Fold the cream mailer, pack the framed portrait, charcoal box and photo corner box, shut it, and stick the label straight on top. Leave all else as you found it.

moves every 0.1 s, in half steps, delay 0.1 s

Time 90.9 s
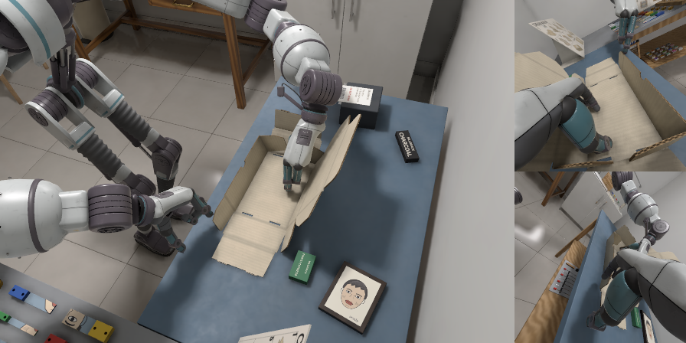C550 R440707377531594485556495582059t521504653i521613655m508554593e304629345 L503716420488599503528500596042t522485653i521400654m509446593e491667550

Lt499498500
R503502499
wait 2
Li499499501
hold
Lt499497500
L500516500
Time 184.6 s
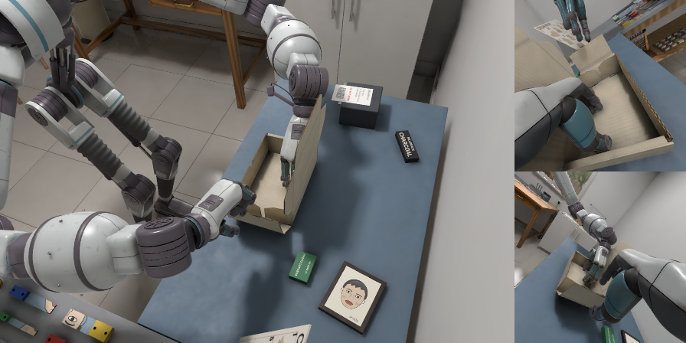C550 R471685370533591526550460577033t522521653i521593655m509554593e337666351 L504716423500600499523501597063t521483653i530400655m506400654e491667557

R487524467508512495500t500501500i500499500m500501500
R489526468506512497500t500501500i500502500m500500501
R493528473506512497500 Lt501486499
R498536480506508497500
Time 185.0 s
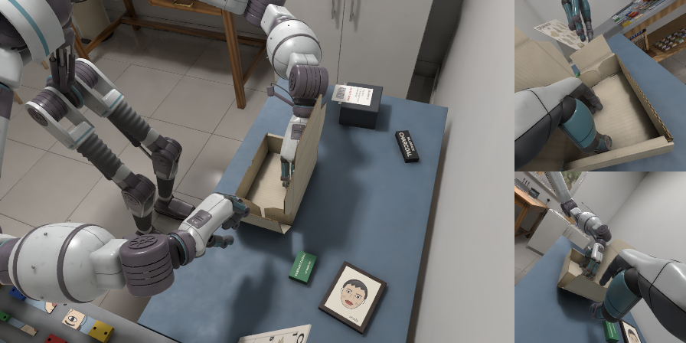C550 R468688365538588527555454570029t521523653i522592654m509554593e329667352 L504716423500600499523501597063t521483653i530400655m506400654e491667557

R501540487e489510507 Lt501487499
R504546493504500498500e496512507 Li499500500
R506548494e499516509
R507552500503500499500 Lt501487499
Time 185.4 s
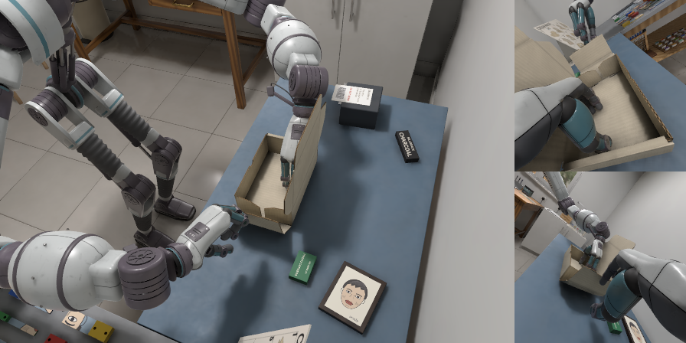C550 R467695363541586529555451568030t521523653i522593654m509554593e326669353 L504716423500600499523501597063t521484653i530400655m506400654e491667557

R507546500503500499500 Lt501488499
R507534500
hold
R506508497
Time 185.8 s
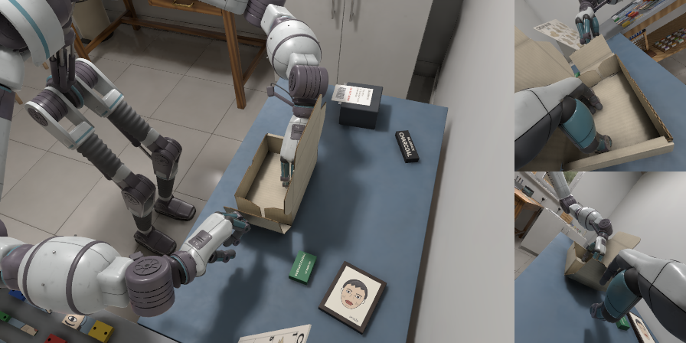C550 R467702364542586530554450567030t521523653i522593654m509554593e327674356 L504716423500600499523501597063t521484653i530400654m506400654e491667557

Lt501488500
hold
R511506504504494498500 Lm500499501
R522502522509484493500 Lt501489500i500499501
R533500538512478491500
